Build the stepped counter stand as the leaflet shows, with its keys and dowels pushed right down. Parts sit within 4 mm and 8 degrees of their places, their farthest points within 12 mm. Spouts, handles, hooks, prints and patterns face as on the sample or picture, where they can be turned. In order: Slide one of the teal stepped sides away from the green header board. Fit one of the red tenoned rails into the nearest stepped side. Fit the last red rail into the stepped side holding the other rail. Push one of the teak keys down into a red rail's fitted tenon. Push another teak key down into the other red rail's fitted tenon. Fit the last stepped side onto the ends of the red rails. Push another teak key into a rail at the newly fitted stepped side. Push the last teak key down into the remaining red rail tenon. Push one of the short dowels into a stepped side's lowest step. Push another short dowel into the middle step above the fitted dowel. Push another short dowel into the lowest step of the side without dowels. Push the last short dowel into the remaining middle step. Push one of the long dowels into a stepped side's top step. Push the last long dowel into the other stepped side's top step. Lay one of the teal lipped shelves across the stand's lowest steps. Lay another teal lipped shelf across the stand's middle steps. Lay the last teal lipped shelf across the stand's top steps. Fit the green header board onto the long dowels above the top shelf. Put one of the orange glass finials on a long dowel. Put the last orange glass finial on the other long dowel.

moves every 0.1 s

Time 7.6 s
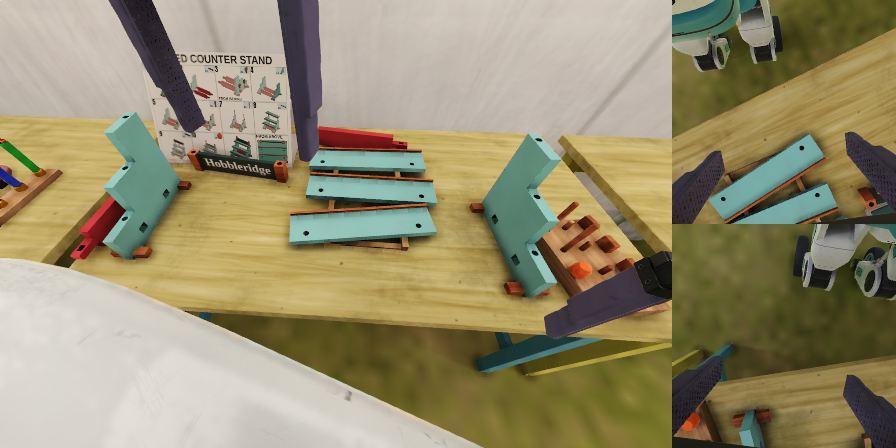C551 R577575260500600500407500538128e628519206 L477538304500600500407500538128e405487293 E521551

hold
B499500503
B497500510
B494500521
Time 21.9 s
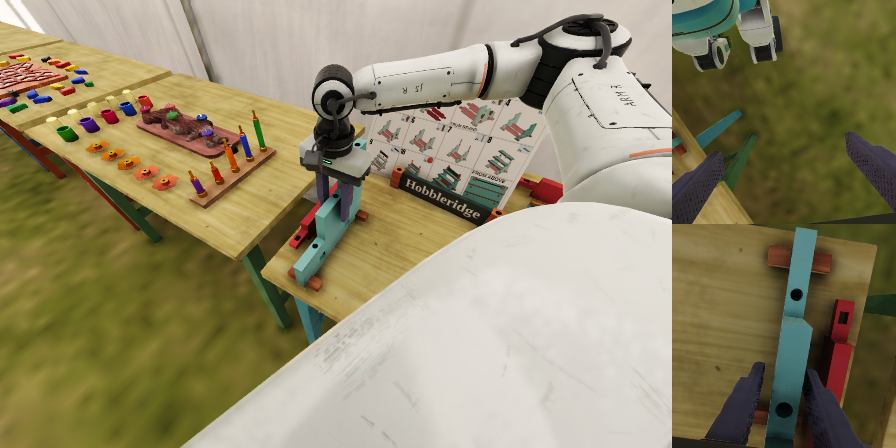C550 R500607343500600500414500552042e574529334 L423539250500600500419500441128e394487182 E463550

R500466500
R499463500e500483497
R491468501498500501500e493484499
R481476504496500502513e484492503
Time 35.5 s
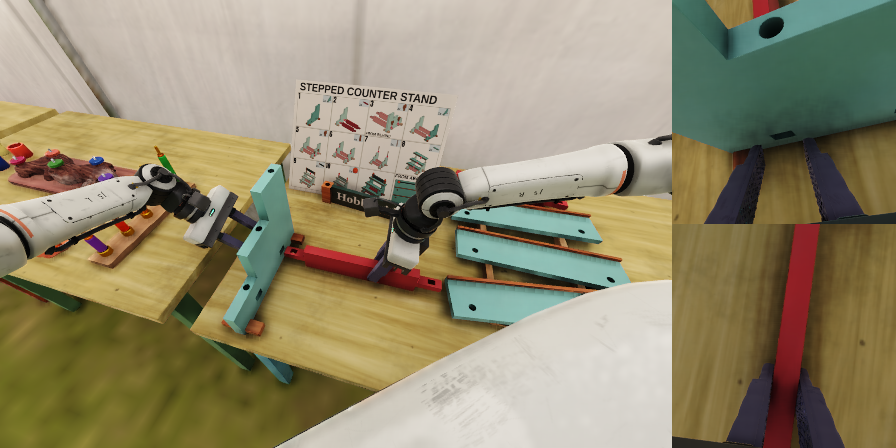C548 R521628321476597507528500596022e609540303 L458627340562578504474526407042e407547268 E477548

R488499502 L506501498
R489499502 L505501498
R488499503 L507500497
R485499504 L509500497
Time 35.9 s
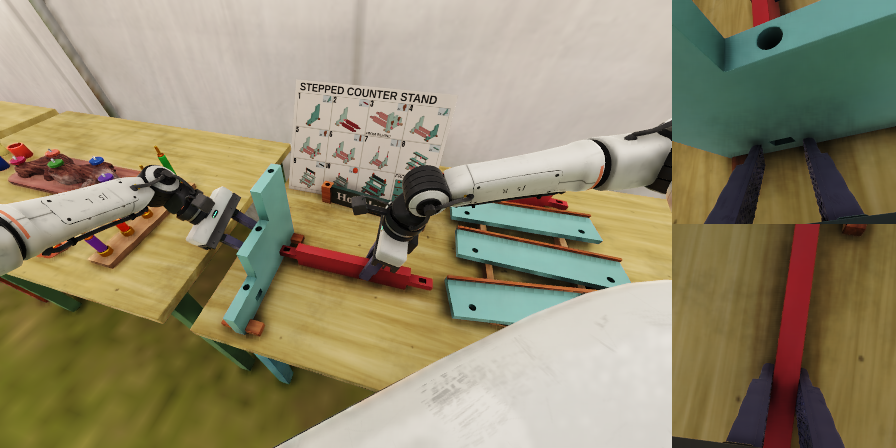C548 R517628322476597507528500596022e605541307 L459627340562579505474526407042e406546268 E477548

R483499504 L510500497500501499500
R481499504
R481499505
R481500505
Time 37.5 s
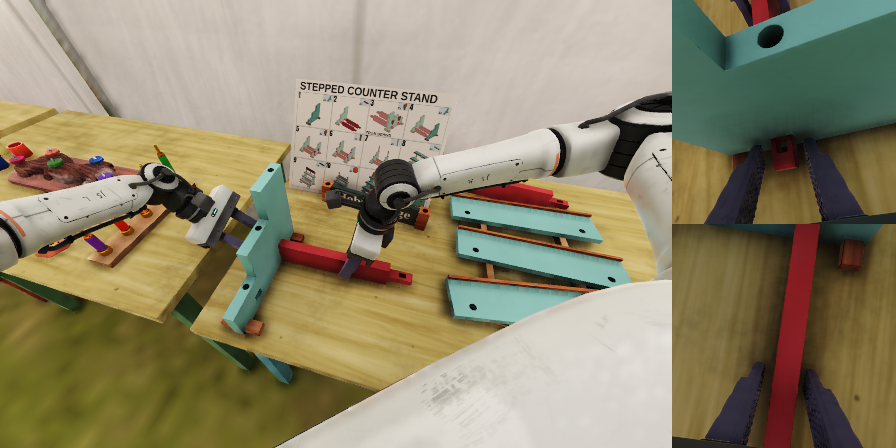C548 R507627325476597507528500596041e595540314 L459626340561579505473526407042e406545268 E477548

hold
hold
hold
R500488499 L495494501
R500476500 L489489503
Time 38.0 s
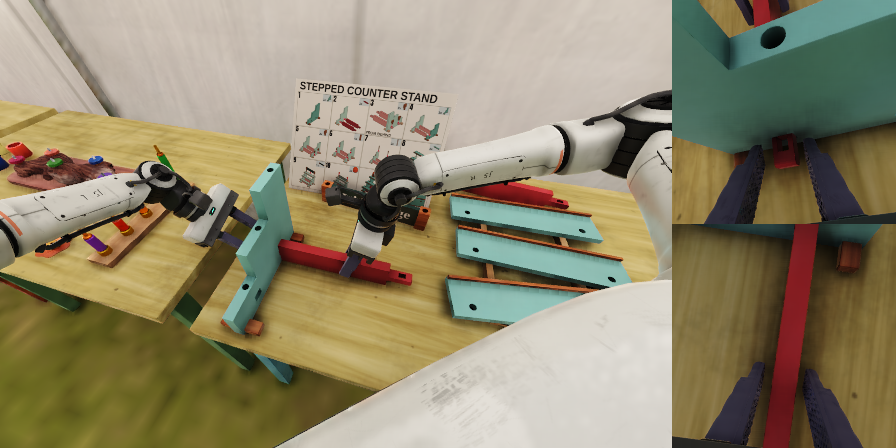C548 R507624325476597507528500596041e595539313 L457625340561579505473526407042e406545267 E477548

R501469500 L487487504
R504469502500500500513 L489489503
R516476509501500499500 L493493502
R530484516501501498500
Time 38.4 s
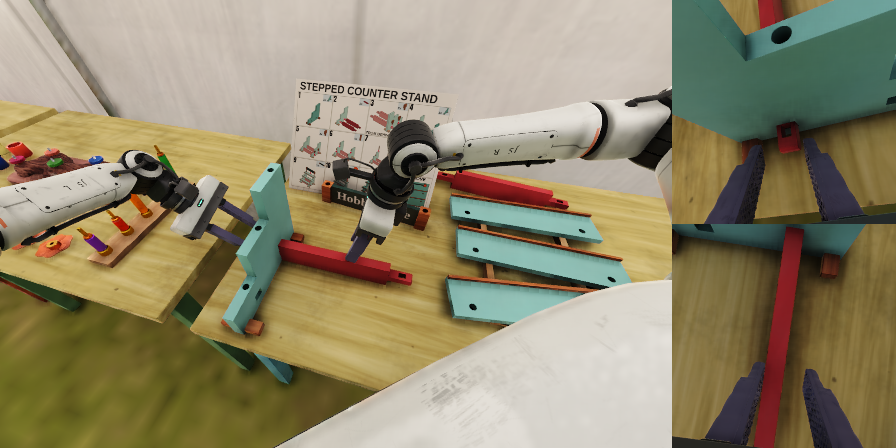C548 R512612328477597508528499596050e600535311 L453621342561579505473526407042e405543267 E477548

R540489521501501497500e526494481
R545490525501501497500
R548492526501501496500
R548494527502501496500 L500500500
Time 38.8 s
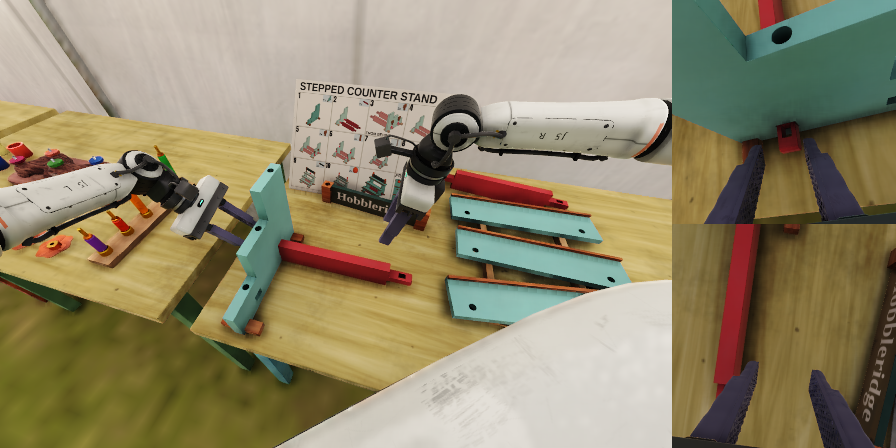C548 R532608338481598510530496595054e611534301 L453621342561579505473526407042e405544267 E477548

R548495527502502497500
R548496527502502497500
R548497528502502496500
R548499528502502496500
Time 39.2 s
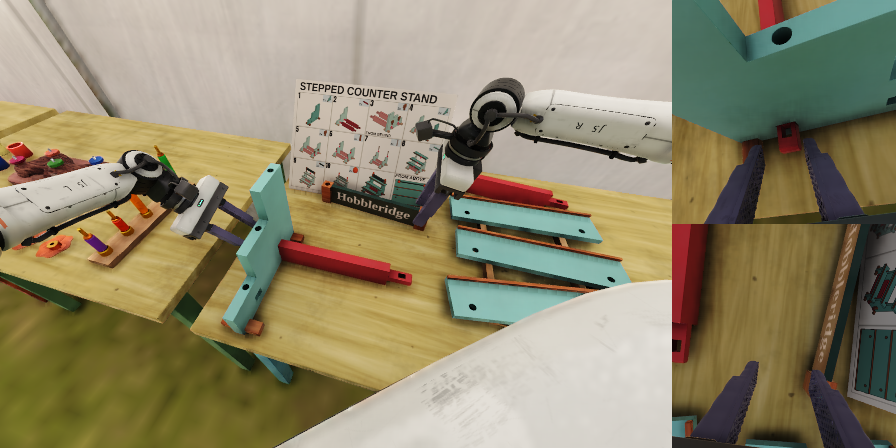C548 R553606350486598513532492594054e619536293 L453621342561579505473526407042e405544267 E477548

R548501527502502496500
R548502527502502496500
R547503528502502496500e503499494
R547504528502502495500e502498497
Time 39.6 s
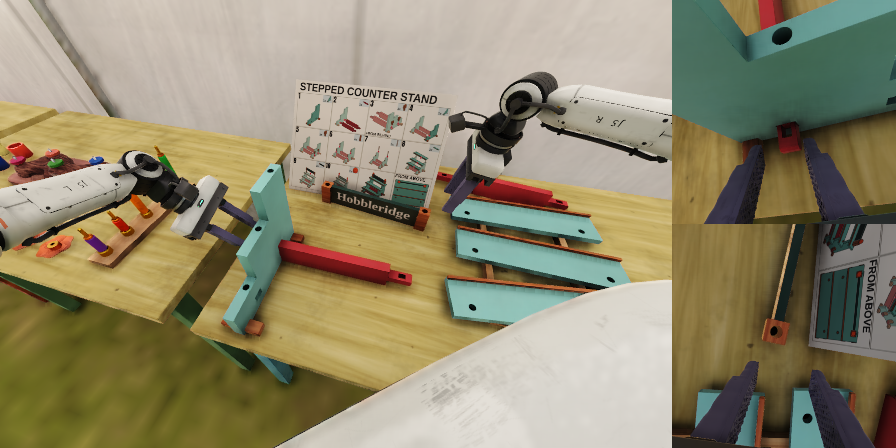C548 R575608362491598515534488593054e621537289 L453621342561579505473526407042e405544267 E477548

R548505528503502495500e500499500
R548507527503502495500
R548508527503502495500
R547507527503503495500
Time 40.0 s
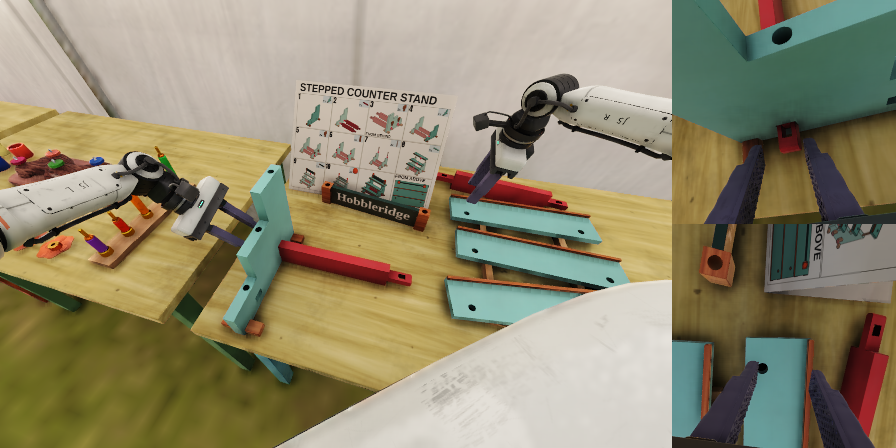C548 R596611373499598519536483592054e621537289 L453622342561579505473526407042e405544267 E477548

R548505527503503495500
R548504527503503494500
R548502527503503494500
R546501526502503495500e486498517 Le500500501
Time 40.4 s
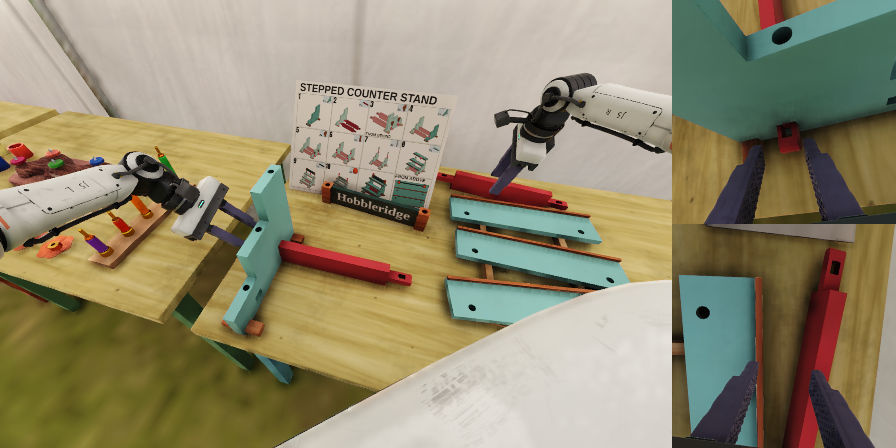C548 R617613384507597522538477590054e617538294 L453622342561579505473526407042e405544267 E477548

R537501522502502496500
R525500517502501497500
R513500509502501498500
hold
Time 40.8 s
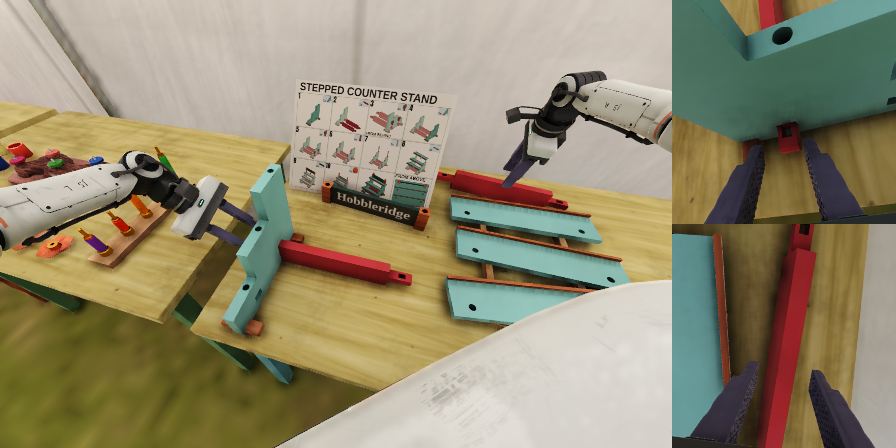C548 R627612390511597524539474588054e612537300 L453621342561579505473526407042e405543267 E477548

hold
hold
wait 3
R499500501
hold
